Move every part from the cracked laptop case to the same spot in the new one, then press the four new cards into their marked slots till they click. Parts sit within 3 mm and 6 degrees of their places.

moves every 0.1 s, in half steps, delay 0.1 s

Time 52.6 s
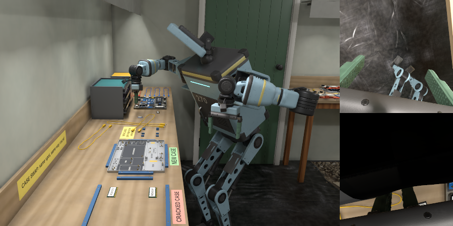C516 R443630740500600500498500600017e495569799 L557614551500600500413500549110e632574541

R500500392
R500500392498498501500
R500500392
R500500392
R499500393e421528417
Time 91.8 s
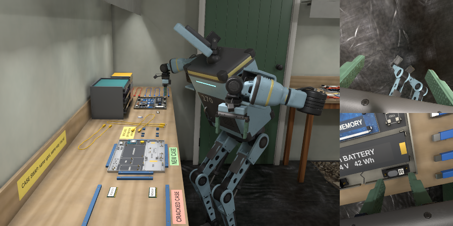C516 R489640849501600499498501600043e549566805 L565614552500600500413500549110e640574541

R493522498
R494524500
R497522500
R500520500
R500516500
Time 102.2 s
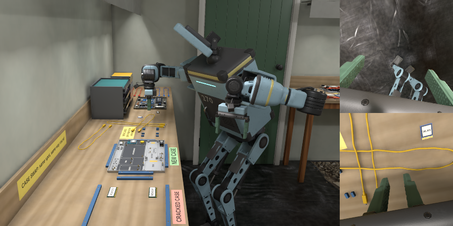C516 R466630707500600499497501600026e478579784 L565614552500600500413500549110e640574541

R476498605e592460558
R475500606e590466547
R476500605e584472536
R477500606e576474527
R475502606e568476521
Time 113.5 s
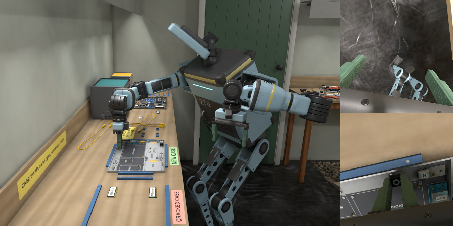C516 R439646592500600500496500600017e454593667 L559614529500600500413500550110e633574518

hold
hold
R500500500502500499510
R500500500502500499509
hold
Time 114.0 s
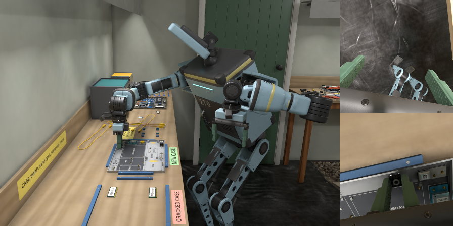C516 R439647592500600501496499600027e454594667 L559614529500600500413500550110e633574518

hold
R500494500
R500484500
R501468502
R501452507
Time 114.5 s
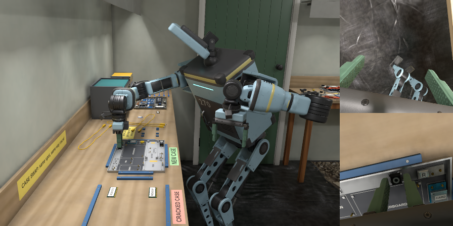C516 R440644592500600501496499600026e454593667 L559614529500600500413500550110e633574518

R504454533500496500500
R512470569500488500500e473492576
R515484595500482500533e471498598
R516488605500480500500e477502606
R518490608502478499500e484502608
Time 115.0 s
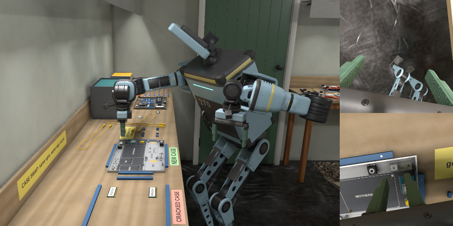C516 R442635608499600500487500599036e449590681 L559614529500600500413500550110e633574518

R517492606502480499500e492498604
R517492606500480497500
R517490606499480498500
R519492605500480500500
R519492605502480499500
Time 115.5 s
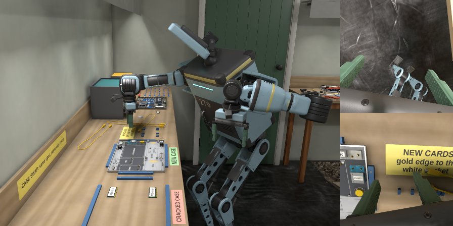C516 R447633637500600500468500595059e448590711 L559614529500600500413500550110e634574518

R517494606502480499500
R517494606502480499500
R517494606502480499500
R517494606502480499500
R517496606500480500500
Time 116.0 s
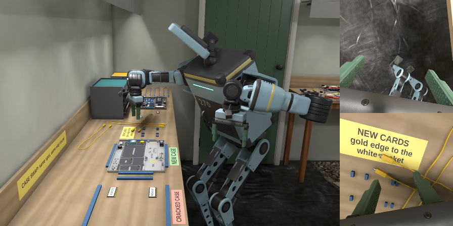C516 R451631666500600500450500587059e457586740 L559614529500600500413500550110e633574518

R517496606500480500500
R517496606502480499500
R516496605502480499500
R517496606500482500500
R519496605500482500500e610458567
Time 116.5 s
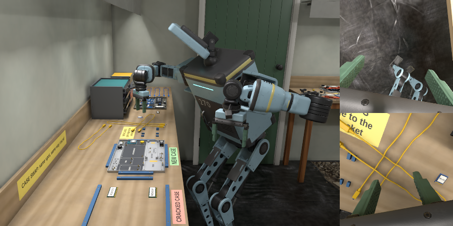C516 R456630695500600500435500576059e479576766 L559614529500600500413500550110e633574518

R517498606503480500500e610462556
R516498605500480500500
R517500609502480499500
R517500609503480500500
R517500606501480502500
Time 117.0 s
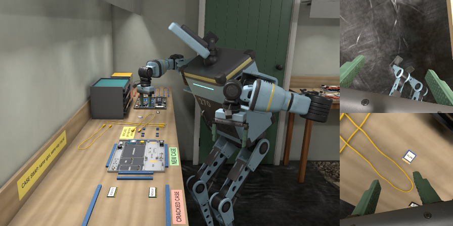C516 R461629725500600500422500563059e509564780 L559614529500600500413500550110e634573518

R517500606500480500500e593484505
R517500606502480499500e582494501
R517500606502480499500e571494497
R517502606500478500500e561494495
R517504606500478500500e554500496
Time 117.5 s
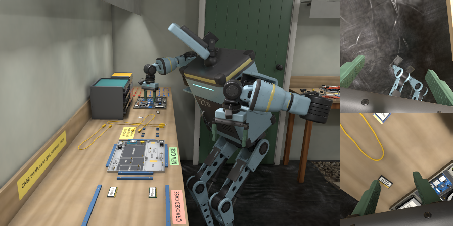C516 R465629754501600500412501547059e534560782 L559614529500600500413500550110e633574518

R517504606503480500500e543502495
R519504605503480500500e533504496
R517502606502480499500e526504496
R517504606502480499500e517508499
R517506604500480500500e508512501
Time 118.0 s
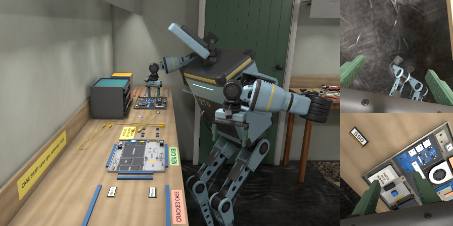C516 R470630783501600500404501530059e545560781 L559614529500600500413500550110e633574518

R519506605500480500500e504514502
R519506605502480499500
R516506605503480500500
R516508605501480502500
R516508602500480500500
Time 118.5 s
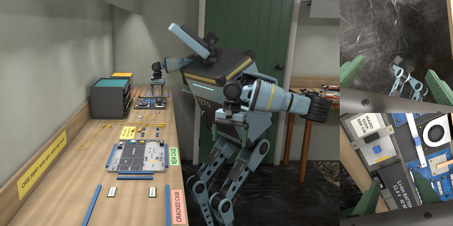C516 R475632812500600499401501511059e545564781 L559614529500600500413500550110e634574518

R513512589502482499500
R509522566502486499500
R505526543503492500500
R501524520503496500500
R500516506
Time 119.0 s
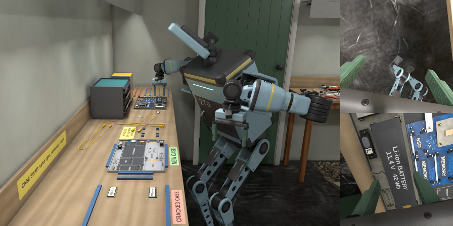C516 R478637831501600499400501499059e537570783 L559614529500600500413500550110e634574518

hold
hold
hold
hold
R496512498
R495524497498500501500
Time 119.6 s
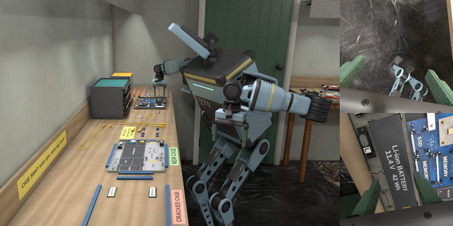C516 R478639831501600500400501498059e536571783 L559614529500600500413500550110e633574518

R496528498
R497524500
R497520500
R500516500
hold
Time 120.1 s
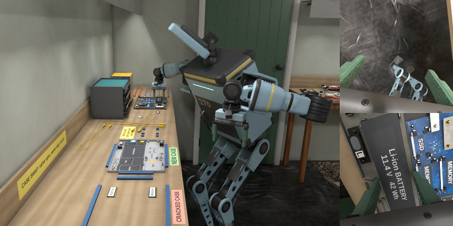C516 R476646831500600499400500498059e535574783 L559614529500600500413500550110e633574518

hold
R500500500500500500488
hold
hold
hold
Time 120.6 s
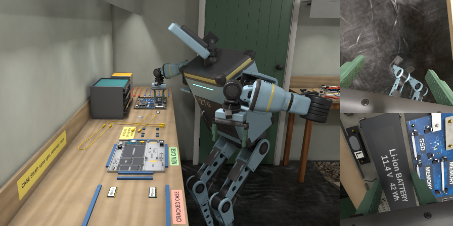C516 R477646831500600499400500498052e535574783 L559614529500600500413500550110e633574518

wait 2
R500488500
R500474500
R500458494
R499450480
R493460446
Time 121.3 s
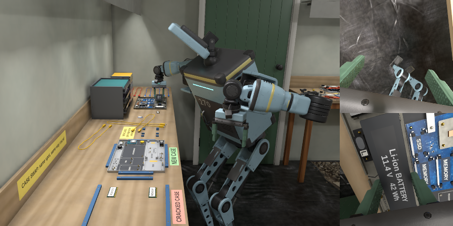C516 R477640830500600499400500498052e536572783 L559614529500600500413500550110e633574518

R490476414
R488486397e545486491
R489490391e533488493
R486492391e523486493
R484492392
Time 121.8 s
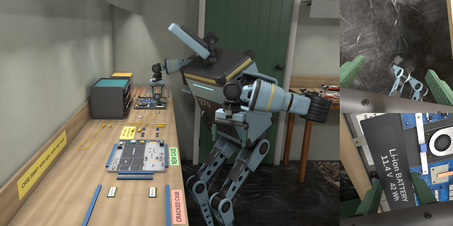C516 R474634805500600500400500498052e545566781 L559614529500600500413500550110e633574518

R484492392498498501500
R484494392
R482494392
R480494391e477496504
R479494392e470506508
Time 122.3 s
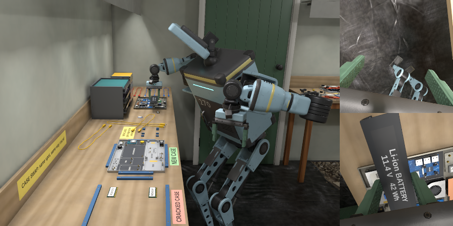C516 R470633775500600500400500498052e546561780 L559614529500600500413500550110e633574518

R480494393
R479496395
R479496395
R477496393e427510504
R477498393e418518502
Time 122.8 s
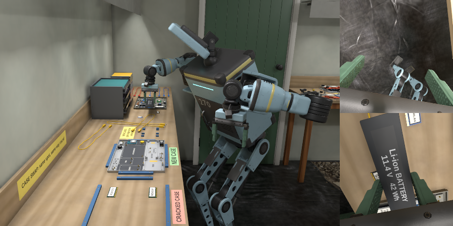C516 R464631746500600500400500498052e533561782 L559614529500600500413500550110e633574518

R476498395e408520497
R474498396e399520489
R474498393e391524480
R474498393e389528471
R473500394497500500500e388536461
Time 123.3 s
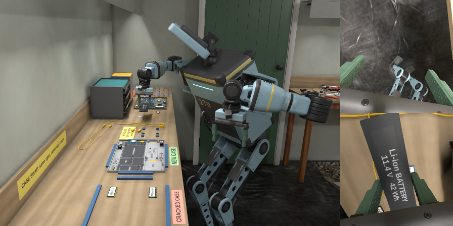C516 R458631717500600500400500497052e506567780 L559614529500600500413500550110e633574518

R473500397
R470500397
R471502396
R469502395
R468502398
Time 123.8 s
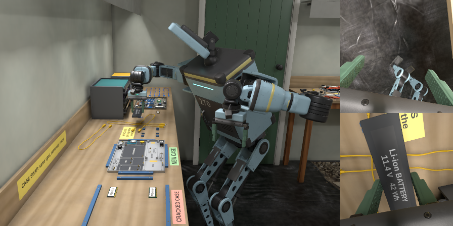C516 R450631688500600500400500497052e476576764 L559614529500600500413500550110e634573518

R468502398
R467504397
R466504398
R466504398
R466504398
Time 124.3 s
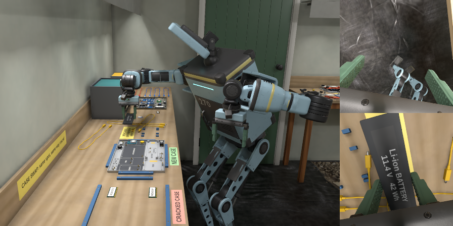C516 R441633660500600500400500497052e456584739 L559614529500600500413500550110e634573518

R464506399
R462506401
R460508400
R460508400e486498394
R460508400e493494396
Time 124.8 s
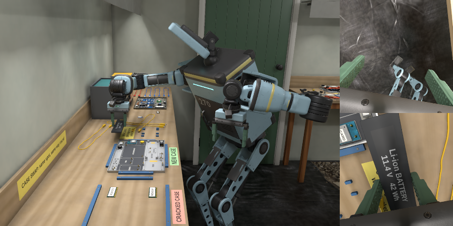C516 R431635632500600500400500497052e447588710 L559614529500600500413500550110e633573518

R459508403e501494394
R458508404
R459512409500498500500
R465520422
R478534453
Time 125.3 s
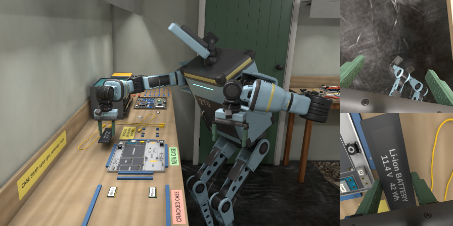C516 R420638606501600500400501497052e449586680 L559614529500600500413500550110e633573518

R490548485
R494544502
R497530503
R498518501
R500514500
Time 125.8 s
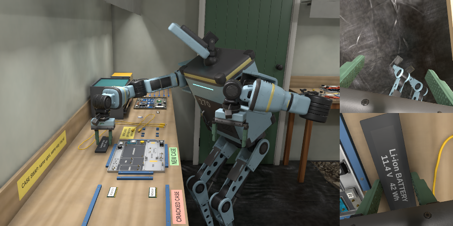C516 R418648602500600500400500497052e452590671 L559614529500600500413500550110e633574518

hold
hold
hold
R501504502500500500510
R501504502500500500507
hold
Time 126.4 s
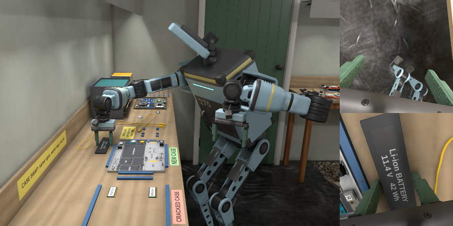C516 R418649602500600500400500497060e453591671 L559614529500600500413500550110e634574518

hold
R500494500
R500484500
R498468501
R501452504
R511454525e483478538
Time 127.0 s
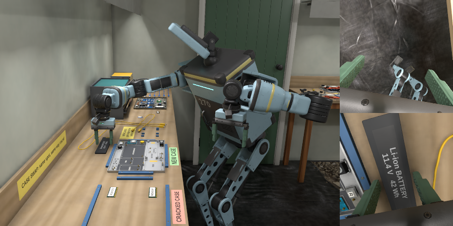C516 R418646602500600500400500497059e452590671 L559614529500600500413500550110e634574518

R525470557e475488579
R535482584500500500463
R541486594
R542490596
R541490597
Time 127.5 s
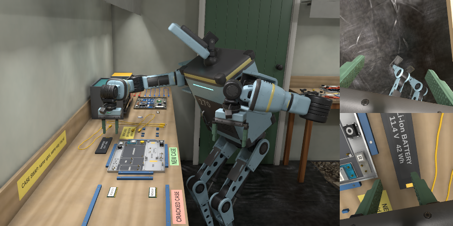C516 R425638618499600500400499496045e447588692 L559614529500600500413500550110e633574518

R539490598
R539492598
R539492598e519488602
R538492599
R536494601
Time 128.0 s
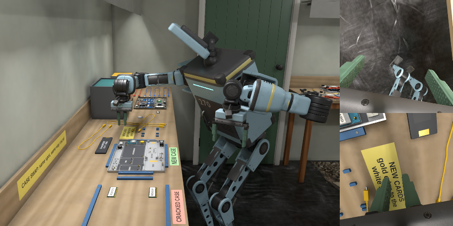C516 R436635645499600500400499496022e449587721 L559614529500600500413500550110e634574518

R535494599
R535494599500502500500
R535494599
R533494601
R532494602
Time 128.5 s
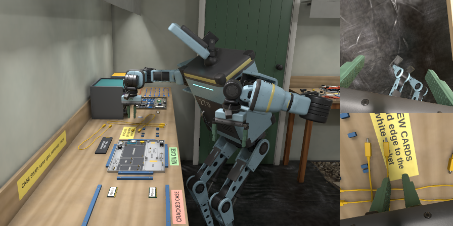C516 R445633672499600499400499497022e461583748 L559614529500600500413500550110e633574518

R530496600
R529496602
R529496602
R528496600e603466562
R528498600e605470550
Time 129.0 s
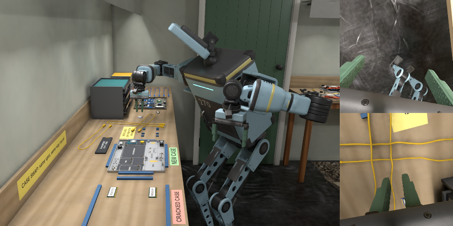C516 R454632700499600499400499497022e485573771 L559614529500600500413500550110e633574518

R527500603e610468540
R527500603
R525498600
R524498603
R523500604
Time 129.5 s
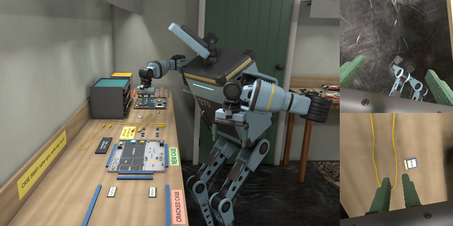C516 R461631728500600499400500497022e516564782 L559614529500600500413500550110e634574518

R521500605e584488500
R522502602e577496498
R522502602e563496494
R520502604503500500500e554496493
R520504604e544500494
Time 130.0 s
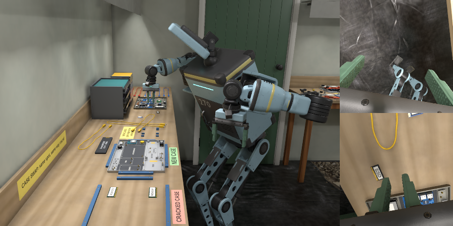C516 R467632756500600498400500498022e538561782 L559614529500600500413500550110e633574518

R520504604e535502494
R517504604e523506496
R517504604e516506497
R517504604e507508499
R514506603e497512503
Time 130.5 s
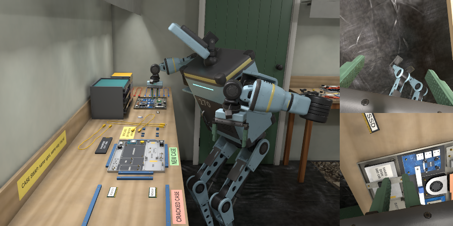C516 R472633785500600499400500498022e547562780 L559614529500600500413500550110e633574518

R513506605e491514505
R512506603502500499500e480514507
R512508600
R511508599
R510512589
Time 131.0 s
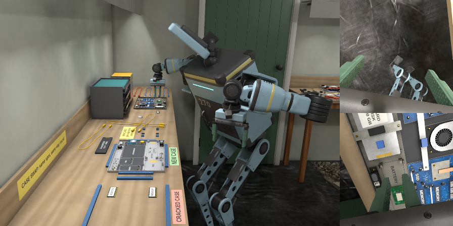C516 R476635813500600499400500498022e544565782 L559614529500600500413500550110e634574518

R506520569
R504526544
R500524521
R500516506
R499508498
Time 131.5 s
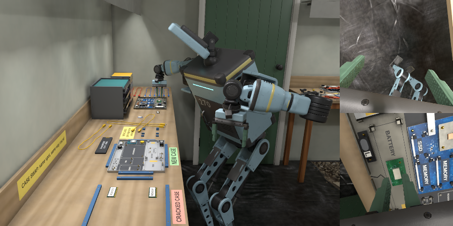C516 R477640829500600499400500498022e537570783 L559614529500600500413500550110e634574518

R499502498
hold
hold
R498512501
R498524501500502500500
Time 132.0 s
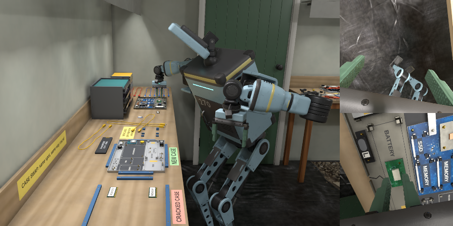C516 R477641829500600499400500498022e537571783 L559614529500600500413500550110e633574518

R500526500
R500522500
R500518500
R500514500
R500508500
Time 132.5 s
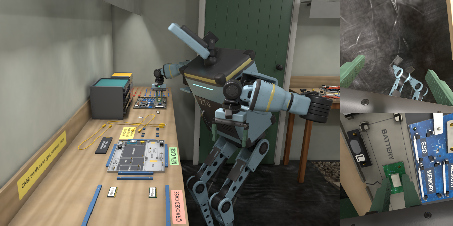C516 R477647830500600499400500499022e536574783 L559614529500600500413500550110e633574518

hold
hold
R500500500500500500488
hold
hold
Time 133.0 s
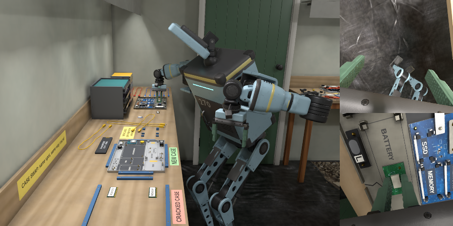C516 R477648830500600499400500499014e535574783 L559614529500600500413500550110e633574518

hold
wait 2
R500488500
R499474498
R499460496
R492454488
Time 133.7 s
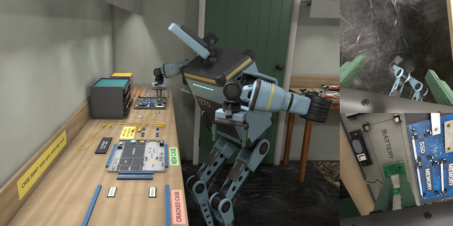C516 R477644829500600499400500498013e536573783 L559614529500600500413500550110e633574518

R475462458
R459478427
R452488412
R449490409
R451492405e492492499
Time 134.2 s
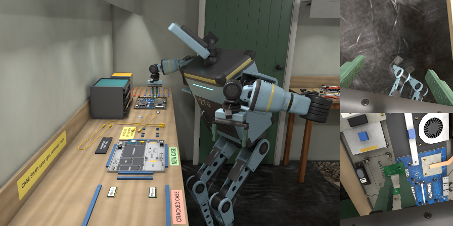C516 R468637813500600500400500499013e537567783 L559614529500600500413500550110e633574518

R457492403e490498501
R462492403
R465492401
R470492400
R474492399498498501500
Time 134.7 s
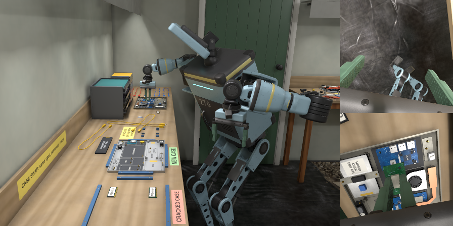C516 R457634786500600500400500499013e533564783 L559614529500600500413500550110e633574518

R478492398e477504501
R484494395
R487494395
R491496397
R495496396e455506496
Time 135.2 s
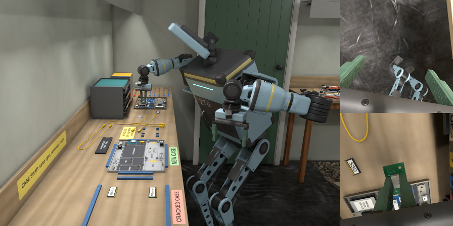C516 R453632758500600500400500498013e526564783 L559614529500600500413500550110e633574518

R500494395e451510495
R501496394e444512493
R505496395e438512489
R507496394e434516488
R511498396e426522481
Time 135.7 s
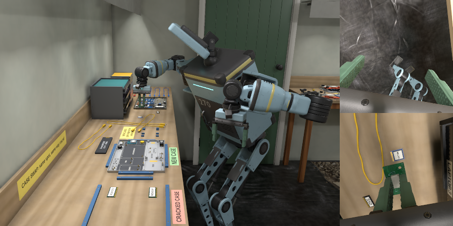C516 R453631729500600500400500498013e511566781 L559614529500600500413500550110e633574518

R513498395
R515500395
R518500395499500498500
R520500397
R521500395
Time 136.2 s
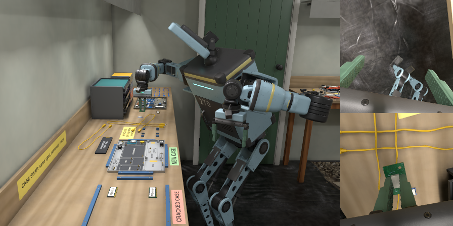C516 R458631700500600500400500498013e489572773 L559614529500600500413500550110e634573518

R522500397
R524500398
R524502398
R524502398
R524502395e430522394
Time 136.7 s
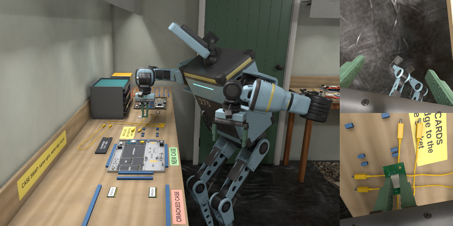C516 R464631672500600500400500497013e464581752 L559614529500600500413500550110e634573518

R524504395e440516386
R525504397
R524504398
R524504398
R524504398
